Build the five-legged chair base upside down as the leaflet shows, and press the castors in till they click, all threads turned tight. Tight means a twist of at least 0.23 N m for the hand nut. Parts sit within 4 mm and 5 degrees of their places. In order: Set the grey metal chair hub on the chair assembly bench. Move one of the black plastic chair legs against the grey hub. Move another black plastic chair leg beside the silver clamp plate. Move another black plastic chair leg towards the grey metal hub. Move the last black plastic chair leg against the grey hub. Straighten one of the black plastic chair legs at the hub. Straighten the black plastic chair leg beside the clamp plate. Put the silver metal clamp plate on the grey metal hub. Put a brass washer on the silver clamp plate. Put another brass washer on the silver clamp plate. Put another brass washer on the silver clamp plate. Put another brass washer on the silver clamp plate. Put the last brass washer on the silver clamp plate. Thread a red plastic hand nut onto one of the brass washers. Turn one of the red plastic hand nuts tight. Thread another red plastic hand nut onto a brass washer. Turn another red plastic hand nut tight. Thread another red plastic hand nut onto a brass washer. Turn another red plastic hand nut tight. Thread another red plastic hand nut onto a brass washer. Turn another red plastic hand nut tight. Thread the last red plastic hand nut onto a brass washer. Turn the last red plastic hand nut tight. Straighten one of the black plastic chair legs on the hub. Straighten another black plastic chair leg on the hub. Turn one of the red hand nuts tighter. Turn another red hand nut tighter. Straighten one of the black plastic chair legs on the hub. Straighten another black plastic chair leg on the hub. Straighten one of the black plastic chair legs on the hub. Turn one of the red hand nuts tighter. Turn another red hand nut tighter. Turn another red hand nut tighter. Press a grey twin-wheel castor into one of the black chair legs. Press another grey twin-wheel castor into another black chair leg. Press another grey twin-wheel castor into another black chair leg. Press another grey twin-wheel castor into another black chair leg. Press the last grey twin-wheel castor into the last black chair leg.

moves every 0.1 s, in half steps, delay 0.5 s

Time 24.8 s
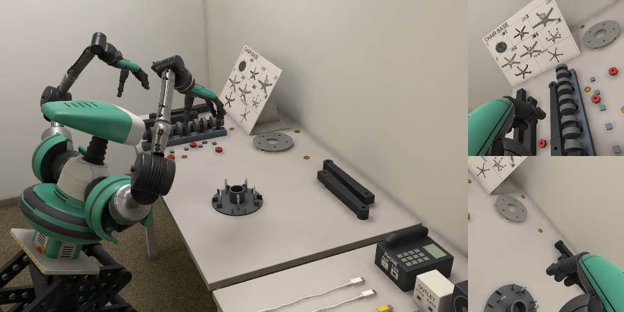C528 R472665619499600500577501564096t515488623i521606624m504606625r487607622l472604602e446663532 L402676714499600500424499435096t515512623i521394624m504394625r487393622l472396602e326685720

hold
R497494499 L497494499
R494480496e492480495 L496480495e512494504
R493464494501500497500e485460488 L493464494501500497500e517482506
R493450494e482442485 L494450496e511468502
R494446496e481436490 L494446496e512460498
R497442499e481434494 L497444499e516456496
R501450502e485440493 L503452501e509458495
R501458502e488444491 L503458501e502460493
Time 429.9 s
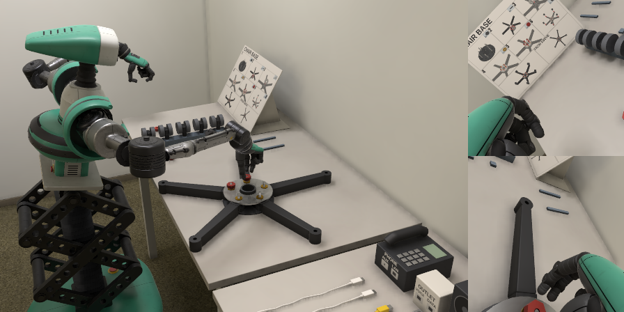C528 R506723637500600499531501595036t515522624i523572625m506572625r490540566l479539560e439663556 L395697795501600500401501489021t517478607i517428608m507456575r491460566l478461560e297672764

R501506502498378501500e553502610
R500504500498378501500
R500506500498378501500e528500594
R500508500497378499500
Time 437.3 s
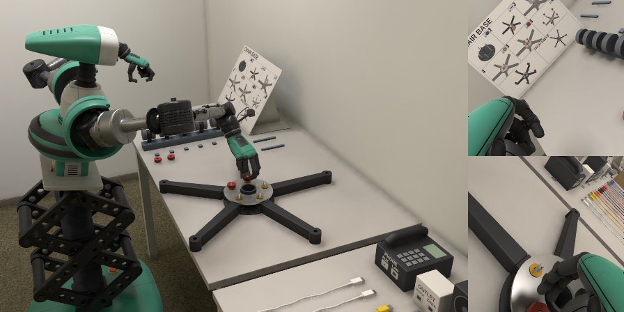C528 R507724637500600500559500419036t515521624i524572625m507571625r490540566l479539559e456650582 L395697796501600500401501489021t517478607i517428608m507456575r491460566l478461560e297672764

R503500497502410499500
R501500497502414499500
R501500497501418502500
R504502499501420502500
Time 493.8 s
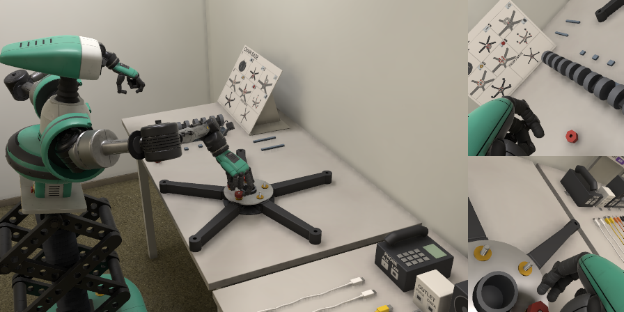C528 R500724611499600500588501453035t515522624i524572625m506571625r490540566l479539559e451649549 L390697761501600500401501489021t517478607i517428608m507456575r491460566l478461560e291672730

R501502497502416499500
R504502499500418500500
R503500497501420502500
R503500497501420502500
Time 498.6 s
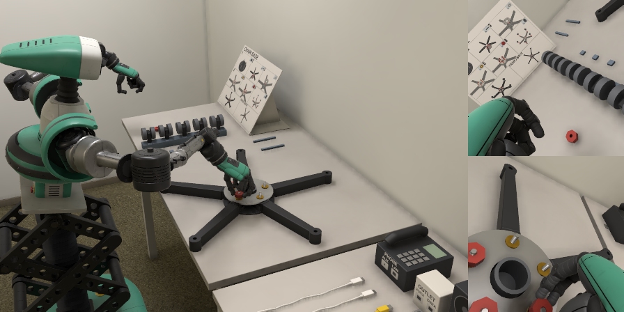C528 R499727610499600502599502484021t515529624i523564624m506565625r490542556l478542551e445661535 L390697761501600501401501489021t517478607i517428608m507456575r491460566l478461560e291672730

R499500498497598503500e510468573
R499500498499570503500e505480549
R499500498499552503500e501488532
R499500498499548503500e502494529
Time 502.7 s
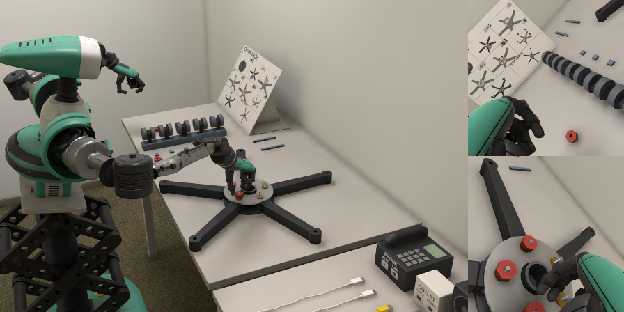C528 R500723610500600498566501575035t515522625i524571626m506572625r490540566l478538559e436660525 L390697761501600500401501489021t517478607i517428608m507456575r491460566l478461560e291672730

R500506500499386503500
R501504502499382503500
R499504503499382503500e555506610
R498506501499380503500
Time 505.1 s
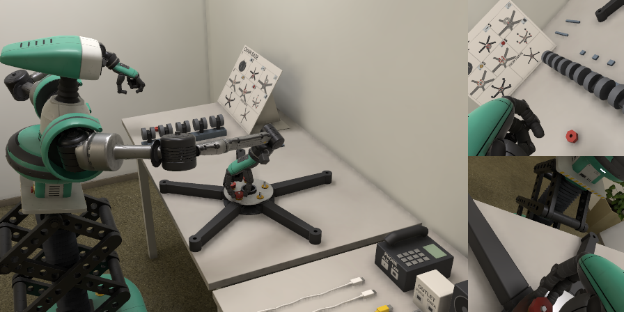C528 R500727610500600499402500522022t514529624i524565625m506565625r490540564l479539558e459665566 L390697761500600500401501489021t517478607i517428608m507456575r491460566l478461560e291672730

R501492502504614499500t503524492r500501497l500500498
R501492502504602499500
R501492502504588499500
R501492504504580499500i497487496r500501498l500501499
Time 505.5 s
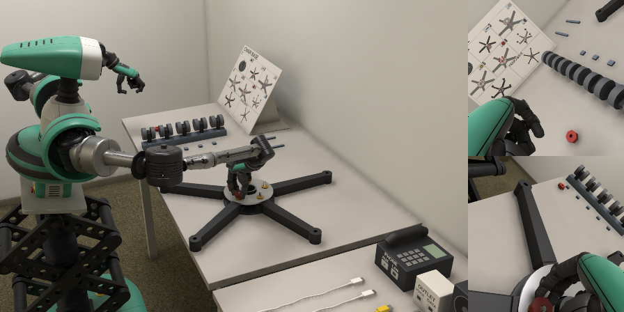C528 R500727610499600498453501588021t515529624i524565625m506564625r490540561l479539555e452664545 L390697761501600500401501489021t517478607i517428608m507456575r491460566l478461560e291672730

R501492504502578499500
R501490504502578499500e491512493
R501490504502580499500t502525491m500491496r499501499l500501499
R503492503502588499500
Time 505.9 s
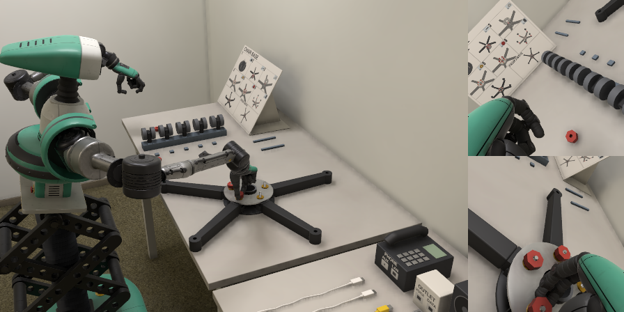C528 R500727610499600499521501598021t516529624i524565625m506564625r490541558l479539553e440662528 L390697761501600500401501489021t517478607i517428608m507456575r491460566l478461560e291672730

R503492503500596500500
R503492503500604500500
R503492503500612500500e557478573
R503494503500618500500e564478592 Le500502500
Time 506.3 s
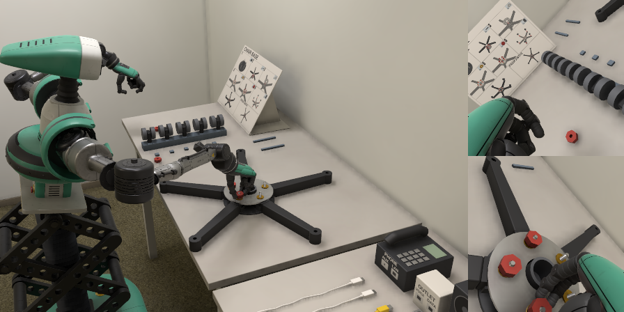C528 R499728610499600500576501565021t515528624i523565625m506563625r490542556l478540552e436663524 L390697761500600500401500489021t517478607i517428608m507456575r491460566l478461560e291672730

R504494500498620501500
R504496500498620501500t507524492i499490497r500501500e553498604
R504496500497620503500
R502498499497620503500e533500596
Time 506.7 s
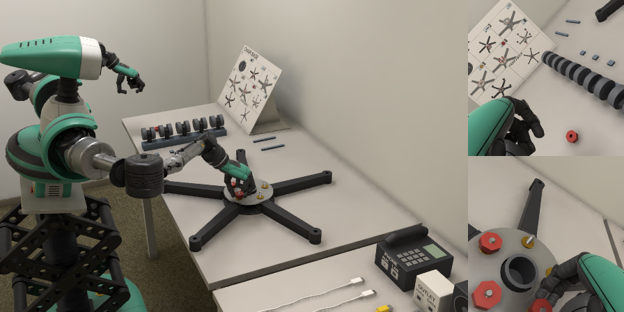C528 R499728610499600501600501500021t513528624i523564625m506563625r489542556l478541551e442662530 L390697761500600501401501489021t517478607i517428608m507456575r491460566l478461560e291672730

R498500501498620505500e524482594
R498498501497606503500e512470579
R498498501499578503500e506476556
R497498499499558503500e504490539
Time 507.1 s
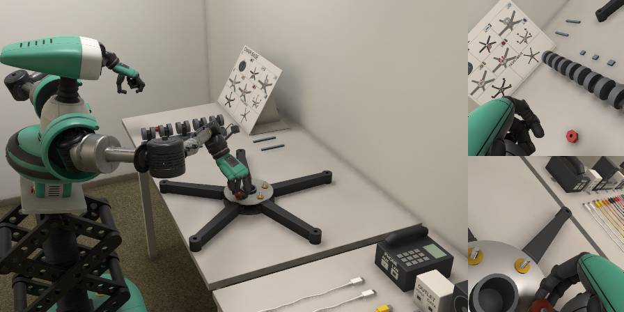C528 R500727610501600502565500424021t512528624i523563625m506564625r490543556l478541551e453660548 L390697761501600501401501489021t517478607i517428608m507456575r491460566l478461560e291672730

R497500499500550504500e501490532
R497502499500548504500t507524491i498488496e499478537
R497500499499536503500e495470532
R497500499501518502500
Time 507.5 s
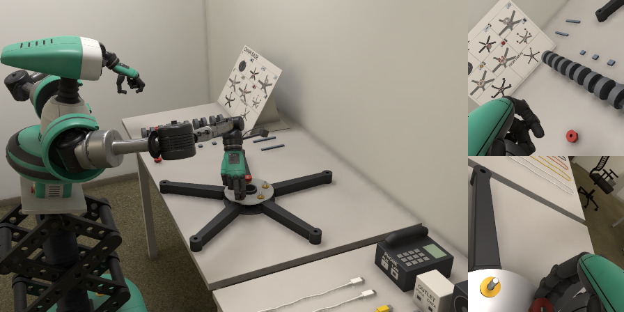C528 R500727610501600500492500400021t513529624i524564625m506564625r490543556l478541551e458657566 L390697761501600500401501489021t517478607i517428608m507456575r491460566l478461560e292672730

hold
Rt504521493i498489496m500492497l500501500
Rt503517495i498491497m500495498
Rt501508498i499496499m500497499
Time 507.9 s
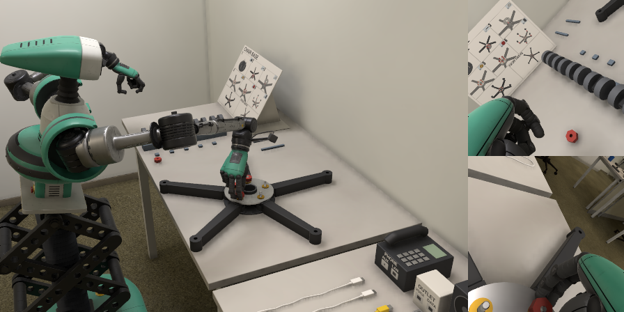C528 R500727610501600500458500409021t514529624i524564625m506564625r490543556l478541551e459654574 L390697761501600500401501489021t517478607i517428608m507456575r491460566l478461560e291672730

Rt500501500i500500501m500499500l500499500
Rt500499500i500501500m500501500
Rt500499500i500502500m500502500
Rt500499500i500502500m500503500
Rt500498500i500503500m500504500
Rt500495500i500505500m500506500r500500503l501500501
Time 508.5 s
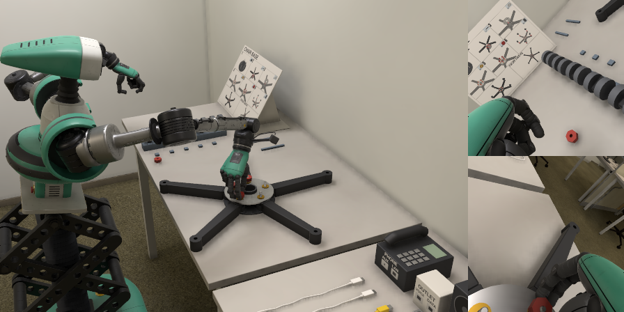C528 R500727610501600500454500411023t515527624i524565626m506564625r490543556l477542551e458652576 L390697761501600500401501489021t517478607i517428608m507456575r491460566l478461560e291672730

Rt500496500r500498506l501498505
Rt500498500r501496505l501499504
Rr500498505
R502496499500482500500r500501503l501499503
R504492500500454500500m501500500r500501503
R504488500499424498500r500500502l501499503e491468480
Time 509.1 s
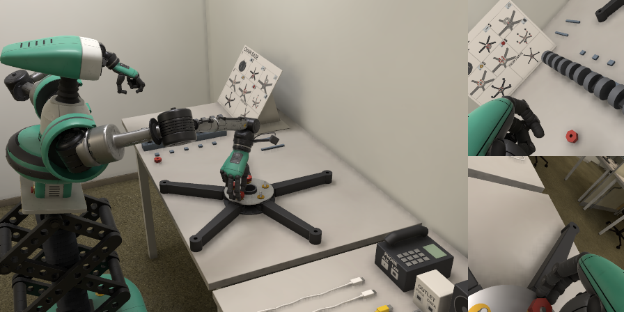C528 R500727610500600500454500411031t515523624i524569626m506569625r490543557l477541551e458652576 L390697761500600500401501489021t517478607i517428608m507456575r491460566l478461560e291672730

R502488499499400498500e484460461
R498488501500388500500r500499501e484472438
R498492501500384500500l500501501e483496413
R501492502501384497500e480516399
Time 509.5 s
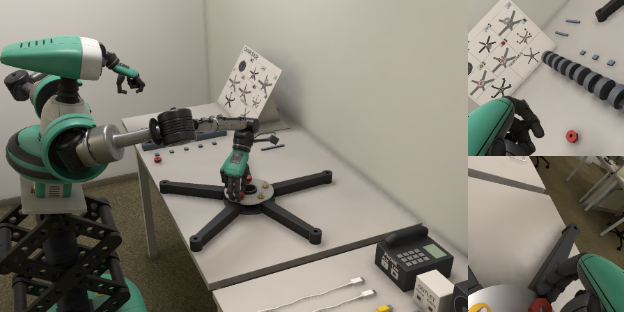C528 R500727610500600500458500409036t515521624i524572626m506572625r490541563l478540556e458651575 L390697761500600500401501489021t517478607i517428608m507456575r491460566l478461560e291672730

R501492502501384497500e473530391
R498494501501384497500e462540386
R500494500499384498500
R499496498499386498500
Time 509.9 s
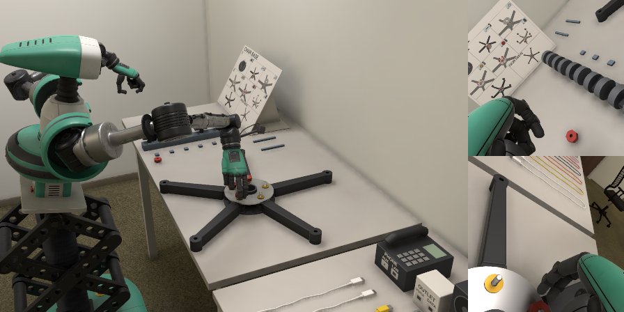C528 R500725610500600500524500403036t515521624i524572626m507572625r490540566l479538559e455645567 L389697761500600500401501489021t517478607i517428608m507456575r491460566l478461560e291672730

R499500498499388498500
R501502497501394497500
R501502497502406499500
R501502497502414499500
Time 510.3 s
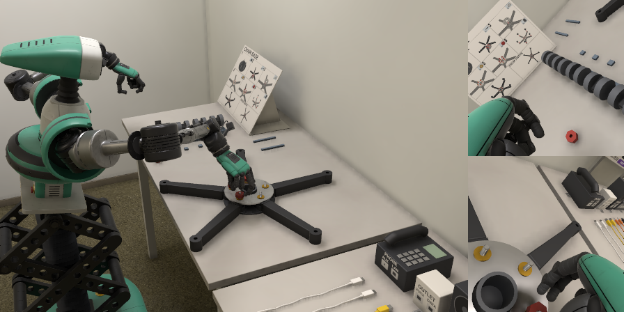C528 R500724610499600500589501454036t515521624i524572626m507572625r490540566l479539559e450650545 L390697761500600500401501489021t517478607i517428608m507456575r491460566l478461560e291672730

R501504497503418501500
R503504497501420502500
R504504499501422502500e512522510
R504508499501416502500e525538521
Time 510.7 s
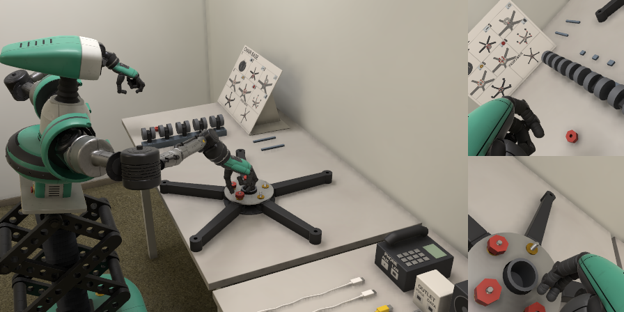C528 R500724611500600499594501534036t515521624i524572626m507572625r490540566l479539559e439658528 L390697761501600500401501489021t517478607i517428608m507456575r491460566l478461560e291672730

R501512497501408502500e537538536
R500508500503422501500
R499502503503458501500
R500502500500486500500
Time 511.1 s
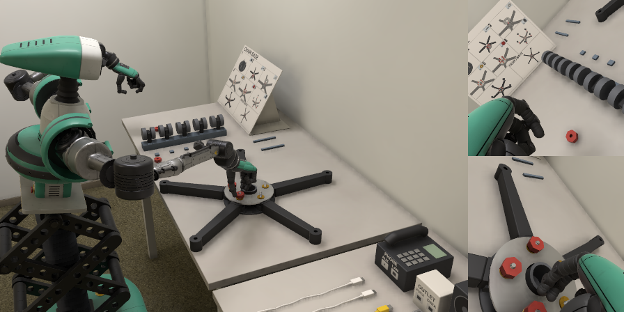C528 R500725610500600499557501582036t515521624i524572626m507572625r490540566l479539559e437661525 L390697761501600500401501489021t517478607i517428608m507456575r491460566l478461560e291672730

hold
hold
R499504498t500505500i500494500m500495500
R497506499t500511500
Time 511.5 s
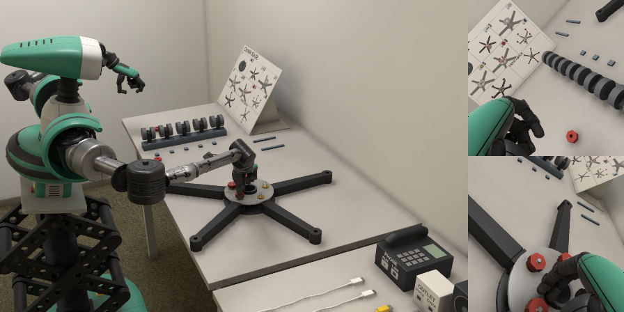C528 R500726610500600500500500600036t515521624i524572626m507572625r490540566l479539559e443667531 L390697761501600500401501489021t517478607i517428608m507456575r491460566l478461560e291672730

Rt500505500i500494500m500495500
R497502499500506500500i500494500m500495500
R498500501500528500500t500501499i500499499m500498500
R500500500500552500500t501512497i499495498m499497498r500500499l500500499
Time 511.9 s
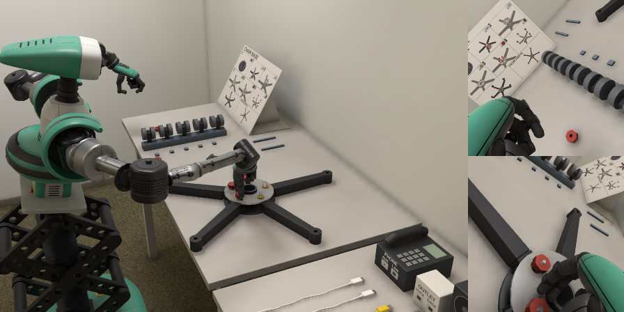C528 R500726610500600500494500600036t515521624i524572626m507572625r490540566l479539559e444667532 L390697761501600500401501489021t517478607i517428608m507456575r491460566l478461560e291672730

R500500500500572500500t503522494i499492498m499493497r500500497l500500497
R500498500500582500500t504528491i498488497m499489496
R499498503502584499500t504526491i498488496r500500497l501500497
R499498503502582499500t504526491i498486496m500488496r500500497
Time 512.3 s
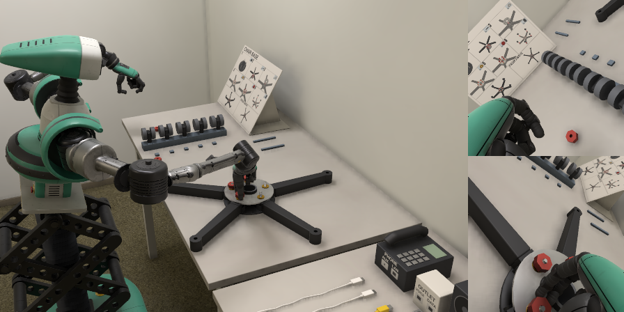C528 R500727610500600500496500600025t515526625i524566626m507566625r490540566l479539559e443668531 L390697761501600500401501489021t517478607i517428608m507456575r491460566l478461560e291672730

R500498504502582499500i498487496r500500497l501501498e500490500
R501498504502590499500m500489495r500500497l500501498
R501498504502600499500r500500497l500500498e527502526
R501498504500606500500t505526491l500500498
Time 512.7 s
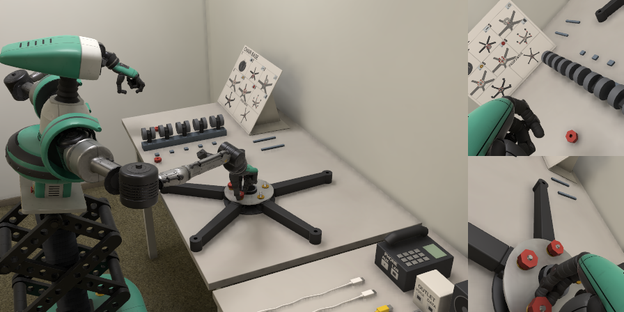C528 R500728610499600499542501591022t514529624i524565626m506565625r490540564l479539557e438667525 L390697761501600500401501489021t517478607i517428608m507456575r491460566l478461560e291672730

R501498504501610502500
R503500503501612502500i498489496r500501498l500501498e562492582
R501500504500614500500e562488592
R501500502498612501500
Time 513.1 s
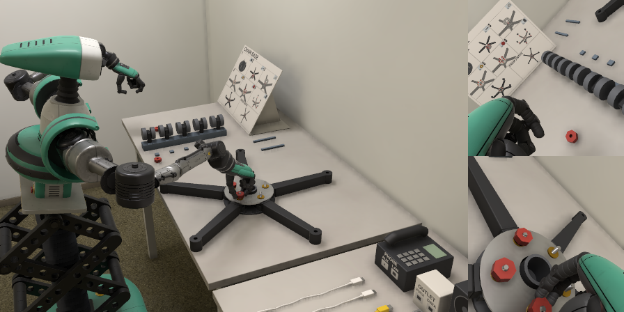C528 R500728610499600500587501550021t513528624i524564625m506565625r490540560l479540554e437666525 L390697761500600500401501489021t517478607i517428608m507456575r491460566l478461560e291672730

R503500501499612503500t507527490r499502499l500501499e543498595
R501502502500612504500e535494594
R498504501500612504500e528478592
R498506501498612505500e520464589
